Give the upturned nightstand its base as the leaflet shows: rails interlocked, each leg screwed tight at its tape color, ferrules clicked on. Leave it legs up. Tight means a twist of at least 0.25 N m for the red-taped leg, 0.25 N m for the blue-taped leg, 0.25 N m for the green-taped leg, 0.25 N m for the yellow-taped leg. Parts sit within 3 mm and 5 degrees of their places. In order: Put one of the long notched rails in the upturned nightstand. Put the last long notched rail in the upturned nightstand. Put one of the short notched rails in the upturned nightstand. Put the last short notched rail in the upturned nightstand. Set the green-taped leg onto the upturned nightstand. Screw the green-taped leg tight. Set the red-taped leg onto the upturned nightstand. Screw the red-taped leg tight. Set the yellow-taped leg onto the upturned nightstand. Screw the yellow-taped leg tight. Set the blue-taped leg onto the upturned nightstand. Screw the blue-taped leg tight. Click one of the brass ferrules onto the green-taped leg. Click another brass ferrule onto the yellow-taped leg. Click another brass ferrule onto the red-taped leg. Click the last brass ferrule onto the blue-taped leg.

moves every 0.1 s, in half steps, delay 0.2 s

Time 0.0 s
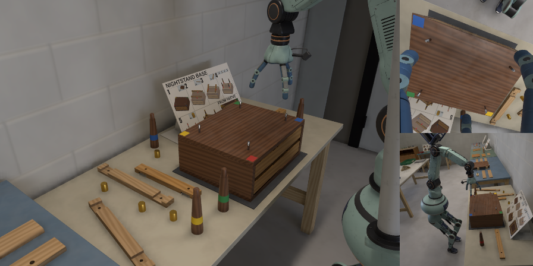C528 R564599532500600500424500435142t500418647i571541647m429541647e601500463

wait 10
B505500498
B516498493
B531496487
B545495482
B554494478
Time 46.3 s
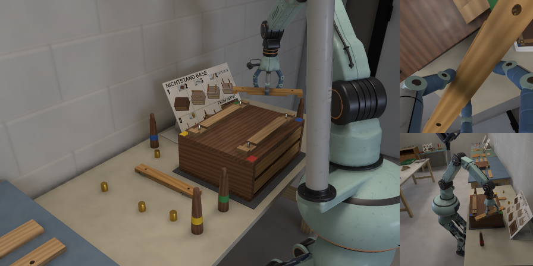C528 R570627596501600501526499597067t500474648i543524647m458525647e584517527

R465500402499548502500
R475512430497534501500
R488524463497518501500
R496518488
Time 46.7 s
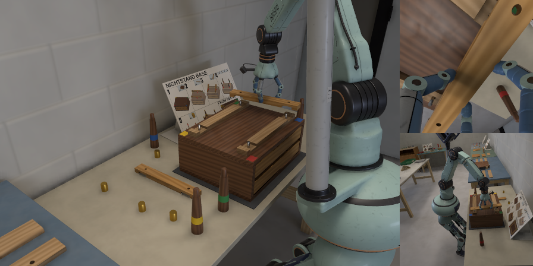C528 R563627575500600501559499581067t500474648i543524647m458525647e582507513

R499506497
hold
hold
R499508502499502502500
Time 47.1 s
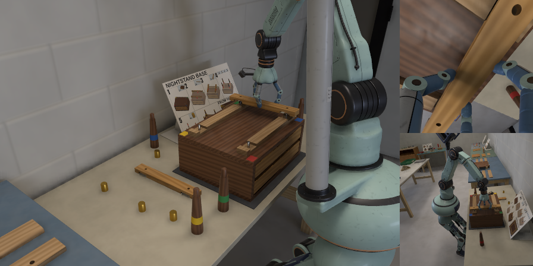C528 R562630572500600500563500578067t500474648i543524647m458525647e581507512

R500514500499504502500
R500510500
hold
hold
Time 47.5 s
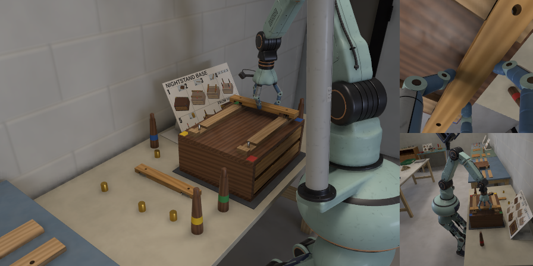C528 R562632572499600500564501577067t500474648i543524647m458525647e581508513

R502502501
R502506501
R502508501
R502506501
hold
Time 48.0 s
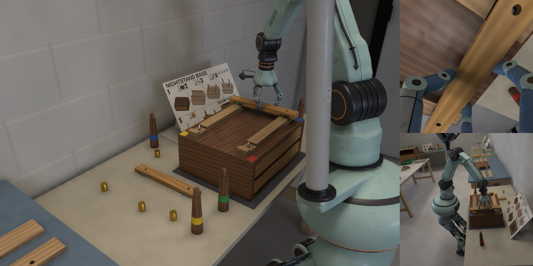C528 R562633572499600500564501577067t500474648i543524647m458525647e580508514

R502502501
R502504501
R502506501
hold
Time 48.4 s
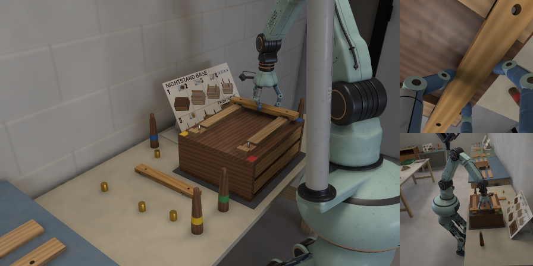C528 R562634572499600500564501577067t500474648i543523647m458524647e580509515

hold
hold
R503504499
R503508499
R500508500
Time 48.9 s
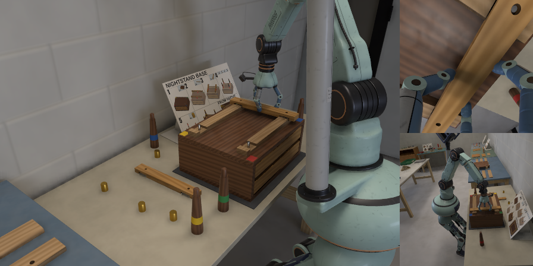C528 R562635572499600500564501577067t500474648i543523647m458524647e580509515

R500506500
R499504502
R498502503
R497502505
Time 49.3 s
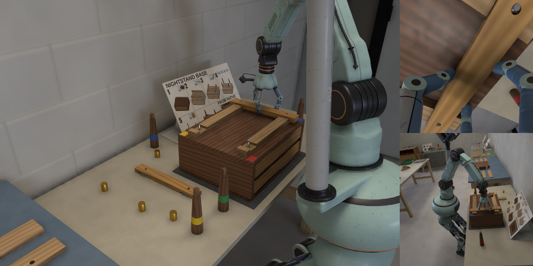C528 R562636572499600500564501577066t500474648i543523647m458524647e580510516

R497504505t500507498i499502499m500501500
R498506503t500512497i498504499m499501500
R499506502t500517494i498505498
Rt500522492i498503498m499498499
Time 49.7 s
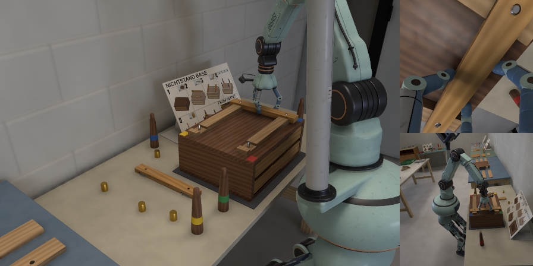C528 R562637572499600499564501577067t500473648i543524647m458525647e580510516

Rt500524490i499500499m500495499
R504504505502500501500t500526489i500496501m501492499
hold
R504502508
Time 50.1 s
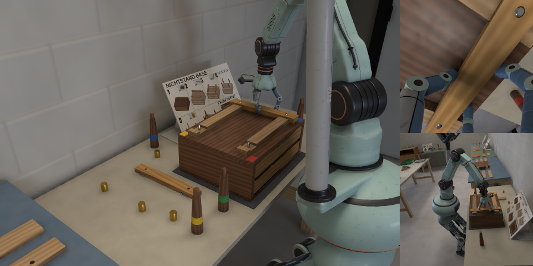C528 R561637572499600499563501577067t500477647i541529645m457528646e579510517

Rt500502498i502493501m501493501
R504508508t500503498i503489502m502489502
R503512507t500505496i503486501m502486501
R501510503t500512495i502486500m503485501
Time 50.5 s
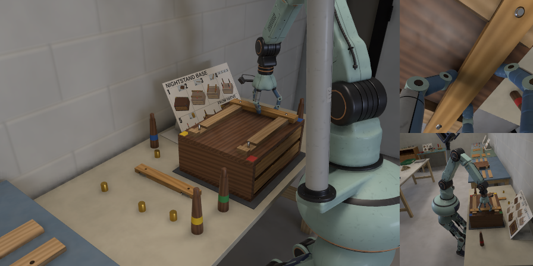C528 R562637572498600500563501577067t500475648i542527647m457527646e580510516

Rt500519493i500489499m503487500
Rt500525491i498492498m503489499
hold
Rt500492500i510505500m490505500
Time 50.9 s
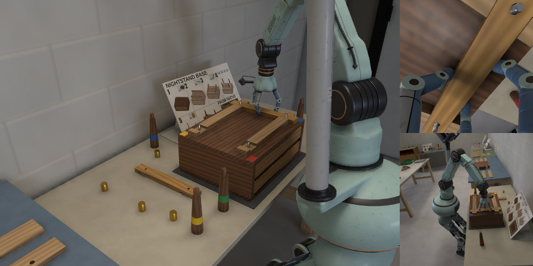C528 R562639572499600500564501577068t500472648i544522648m458523648e579511518

Rt500478499i518508499m482509499
Rt500480498i523509497m477510497
Rt500478497i518509497m481510496
Rt500492499i504504500m495504499
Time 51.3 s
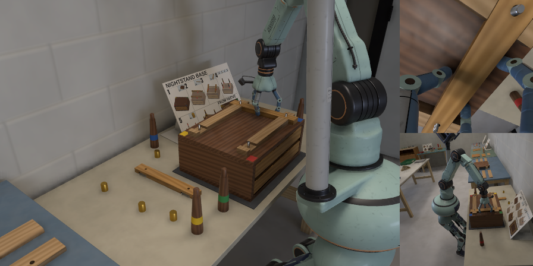C528 R562639573499600500563501577091t500461648i555528648m447529648e579511518

Rt500500501i496501501m503500500
Rt500506501i492499501m507498501
hold
Ri497500500
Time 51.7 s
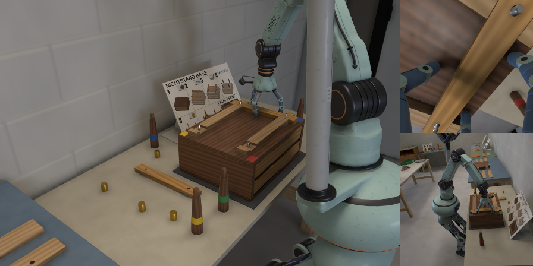C528 R562639572499600500564501577112t500451646i563534646m438535646e579511517

Rt500501500
hold
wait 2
R500478500
R493456496
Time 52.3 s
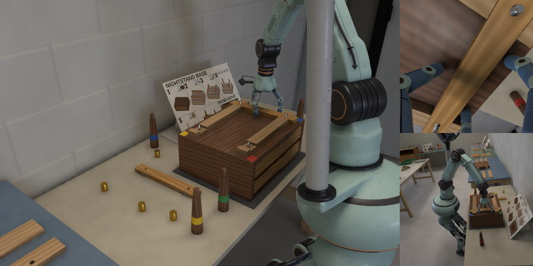C528 R562639572499600500564501577105t500455647i559534646m441534646e579511517

R466454479
R433466460
R415480448498498499500
R408490443
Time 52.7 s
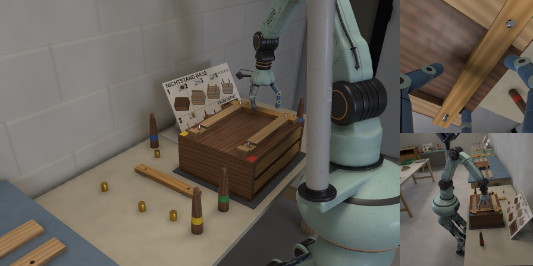C528 R557631569498600500564501577105t500455647i559534646m441534646e580508512

R405494441
R403494440
R403494440
R402494442499498502500
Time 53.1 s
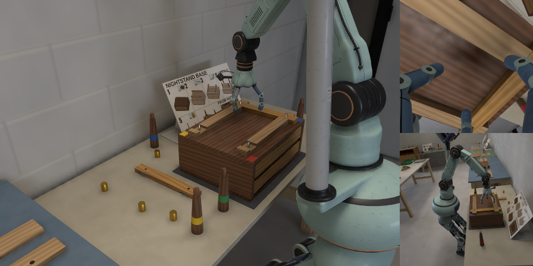C528 R537628557499600500563500578105t500455647i559534646m441534646e574506506

R404494443
R404494443
R406494442500498500500
R405494441
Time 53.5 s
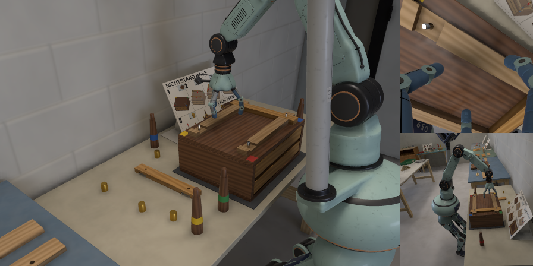C528 R516627544499600500562501578105t500455647i559534646m441534646e566506502

R405494441
R404494443
R405494444
R406498442499498502500
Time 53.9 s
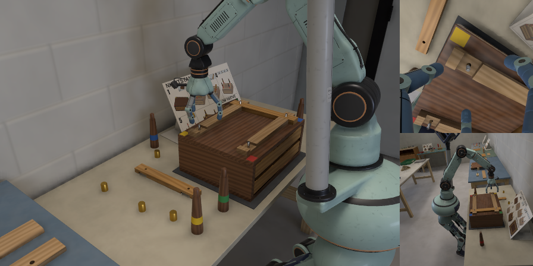C528 R496626531500600500562500579105t500455647i559534646m441534646e557509498

R408512443
R413532447
R431562459
R451586472
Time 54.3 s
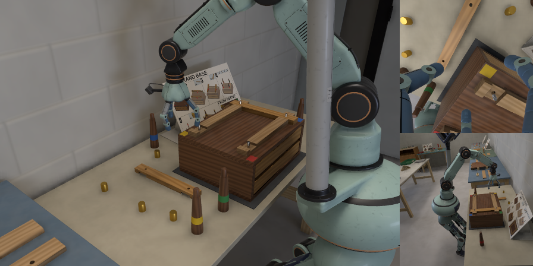C528 R476627518500600500561500579105t500455647i559534646m441534646e546515494

R476598486
R492598494
R500596500
R502590501
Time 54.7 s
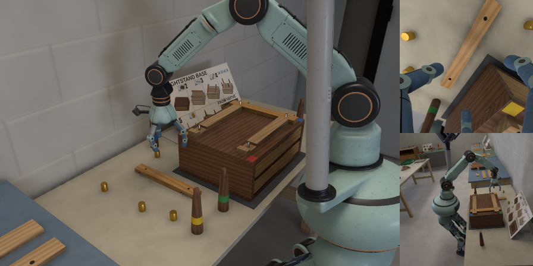C528 R467645513500600500561500579105t500455647i559534646m441534646e533527494

R502574501
R502556501
R500528500
hold
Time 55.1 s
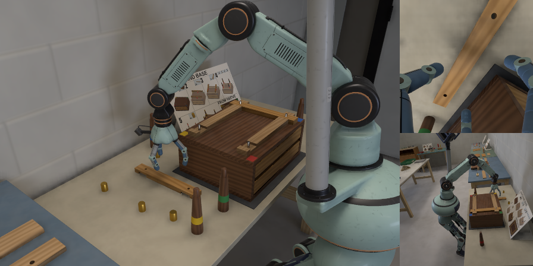C528 R467663513500600500561501579105t500455647i559534646m441534646e527538497

R501500498500498500500
hold
hold
R500518500
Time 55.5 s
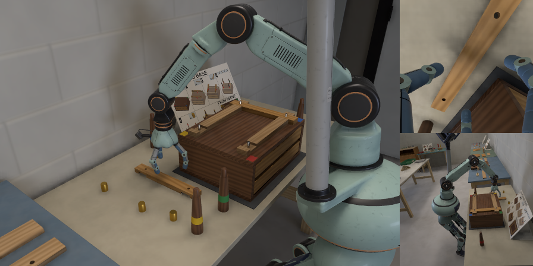C528 R467665513499600500560501580105t500455647i559534646m441534646e525540497

R500538500
R499554502503502499500
R500558500
R501548498
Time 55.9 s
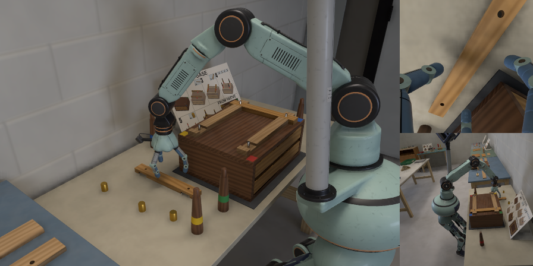C528 R467670513500600500561500580105t500455647i559534646m441534646e524543497

R500534500
R502518501
hold
R500500500
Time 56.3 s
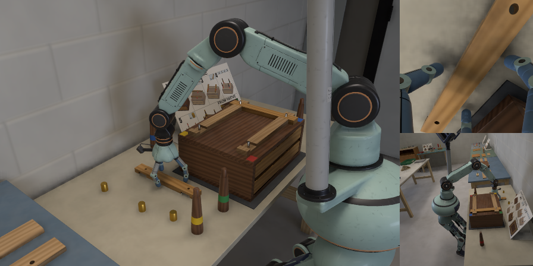C528 R467680513500600501561500579105t500455647i559534646m441534646e521550498

hold
Rt500509500i492495500m509495500
Rt500522500i484491500m516491500
Rt500522500m515491500
Rt500516500
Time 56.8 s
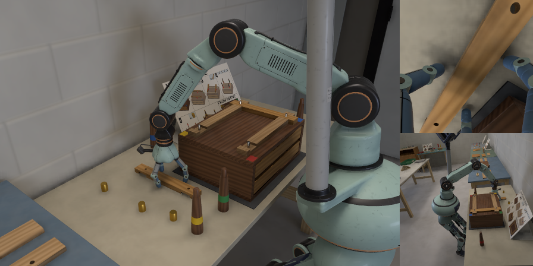C528 R467680513500600501561500579096t500459647i555532647m445532647e521550498

Rt500513498i496498500
Rt500518496i495496500m506496500
Rt500521493i493493500m507493500
Rt500522492i492489500m509490500
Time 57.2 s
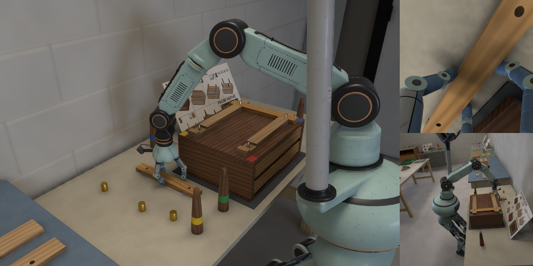C528 R467680513500600501561500579070t500476648i544528646m456527647e521550498

Rt500521490i491484499m510484499
Rt500519490i489479498m511479498
Rt500519489i489475497m512475497
hold
hold
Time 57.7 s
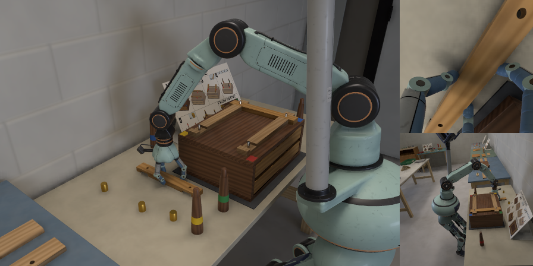C528 R467680513500600501561500579067t500478648i543528647m457528647e521550498

hold
hold
R500480500
R500454500
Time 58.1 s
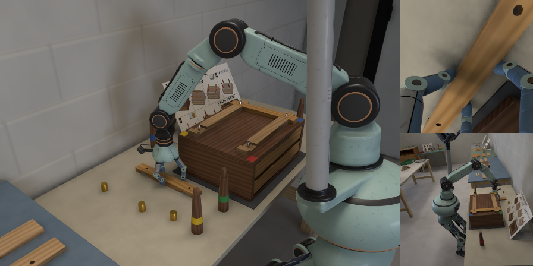C528 R467680513500600501561500579067t500475648i543524647m458525647e521550498

R500424500
R500408500
R500418500
R497442501
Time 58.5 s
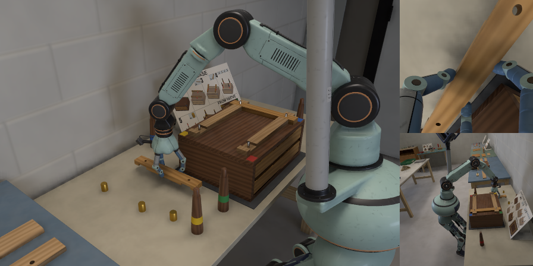C528 R467668513499600501561500579067t500474648i543524647m458524647e524544497

R497470501
R500490500
hold
hold
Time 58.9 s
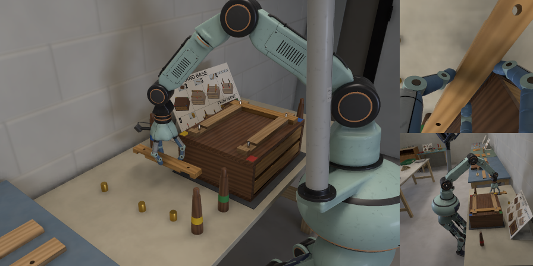C528 R467658513500600501561500579067t500474648i543524647m458524647e528536496

R500480500
R500456500
R503428499
R507410500
R522404503
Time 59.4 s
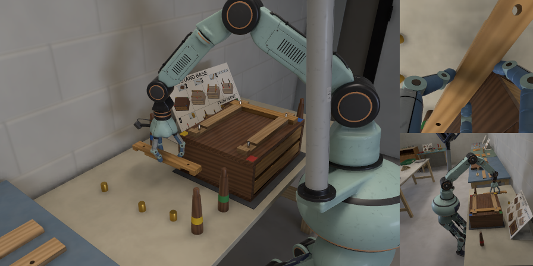C528 R467653513499600501561500579067t500474648i543524647m458524647e530533495

R541408503
R567430504498500499500
R587450507
R598474508498502499500
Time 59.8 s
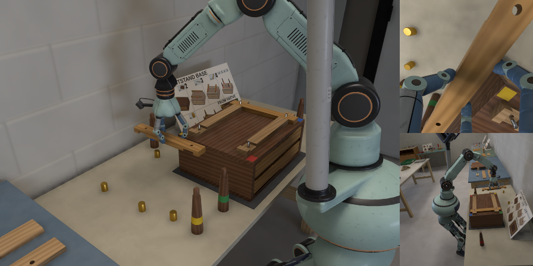C528 R472634513499600501561500579067t500474648i543523647m458524647e540520493

R603488508
R604494507
R604496507
R601496507
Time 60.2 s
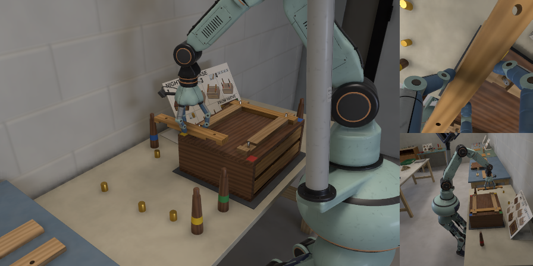C528 R492627515499600500562501579066t500474648i543523647m458524647e555508492

R594500507498502499500
R566512506
R534524503
R512518501501500498500
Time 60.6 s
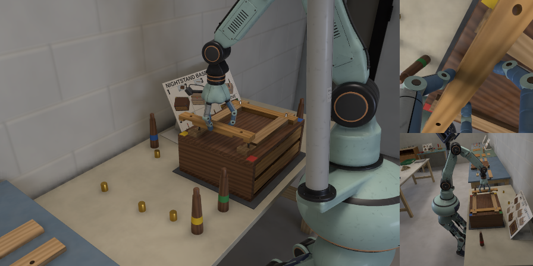C528 R513627517499600500562501578066t500474648i543523647m458524647e568501490

R503506499
hold
hold
R499508502501502498500
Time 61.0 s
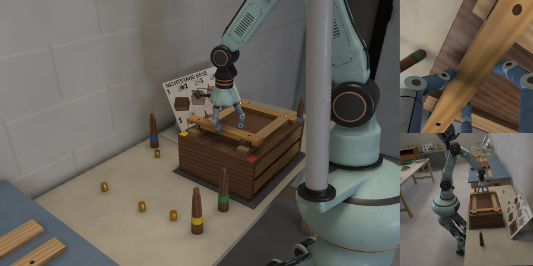C528 R518630517499600500562501578066t500474648i543523647m458524647e568501491

R499514502
R500510500501502498500
hold
hold
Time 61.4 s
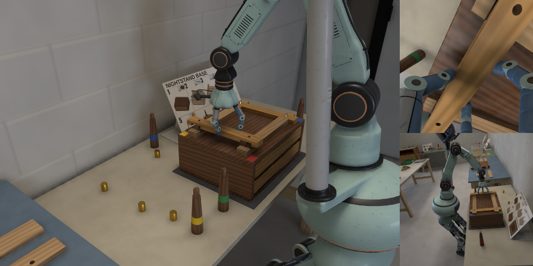C528 R518632517500600500563500578066t500474648i543523647m458524647e567502491

R500500500
hold
R500504500
R500506500
R502506501501500503500
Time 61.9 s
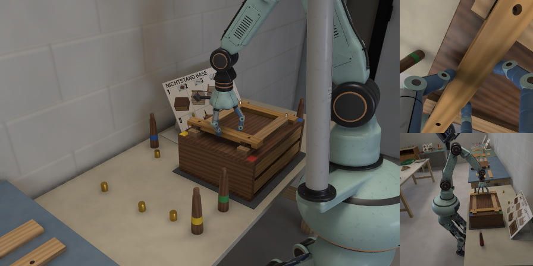C528 R518632517500600501563499577066t500474648i543523647m458524647e567502492

R502504501
R502504501500500500500
R502504501
R501504503
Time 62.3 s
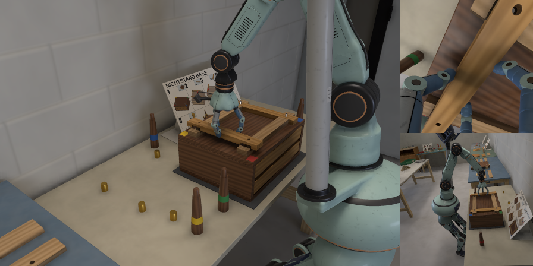C528 R518633517499600501563500577066t500474648i543523647m458524647e566503492

R502504501
hold
hold
hold
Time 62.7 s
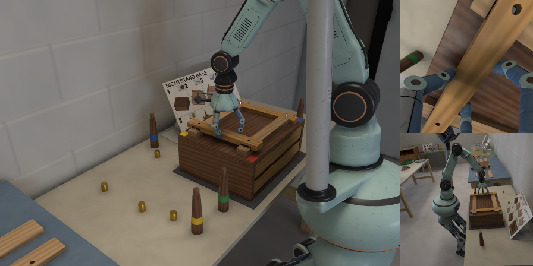C528 R518634517499600501563500577066t500473648i543523647m458523647e566503492

R503506499
R504510498
R503508499
R499504502
R498502503
